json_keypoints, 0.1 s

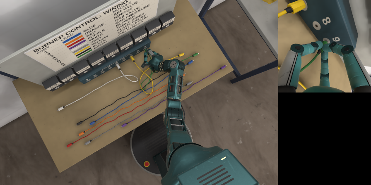R 585 -182 54, 85 0 -52, 26 -87 42, 5, tips 0 -14 152, 3 2 147, -13 7 152. Base. Camera 269 62 1281, 11 -6 -99, -51 -86 0
{"arm": {"points": [482.7, -182.3, 116.5, 582.0, -171.2, 48.9, 588.5, -192.7, 59.4], "thumb": [0.0, -14.2, 151.9], "index": [2.7, 1.6, 146.7], "middle": [-12.7, 7.4, 151.6]}, "base": [0.0, 0.0, 0.000]}

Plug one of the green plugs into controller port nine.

{"arm": {"points": [488.4, -182.3, 116.3, 588.5, -173.3, 49.9, 593.7, -190.7, 58.3], "thumb": [0.0, -2.5, 146.5], "index": [-2.0, -2.3, 143.7], "middle": [0.1, -3.5, 143.9]}, "base": [0.3, 0.0, 0.000]}
